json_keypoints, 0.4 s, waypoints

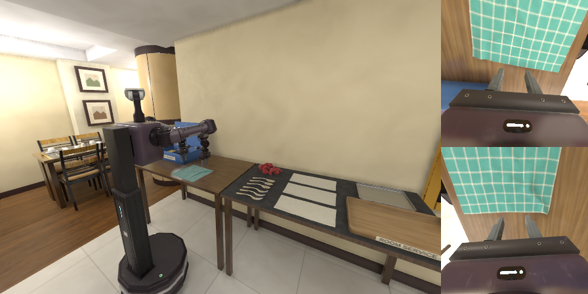R 522 -157 98, 0 7 -100, 100 -2 0, 46. L 529 113 98, 0 -6 -100, -100 2 0, 46. Base. Camera -591 -1067 656, 81 53 -26, 54 -84 -3
{"right": {"points": [522.2, -165.3, 217.6, 489.1, -156.8, 98.0, 554.9, -157.9, 97.8]}, "left": {"points": [529.8, 119.9, 218.2, 496.6, 113.2, 98.5, 562.1, 111.9, 98.3]}, "base": [0.0, 0.0, 0.000]}

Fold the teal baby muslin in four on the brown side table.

{"right": {"points": [496.0, -158.1, 145.8, 463.4, -151.0, 25.9, 529.0, -156.0, 25.8]}, "left": {"points": [516.1, 110.4, 145.7, 483.1, 108.4, 25.8, 548.4, 103.8, 25.8]}}
